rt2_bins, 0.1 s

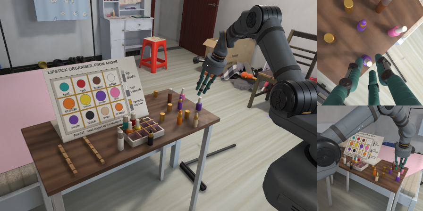R 706 -193 876, 31 2 -95, 95 3 31, 30. Base. Camera -10 655 1375, 68 -55 -48, -60 -80 6

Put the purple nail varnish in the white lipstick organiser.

0 128 127 127 128 128 128 194 128 128 128
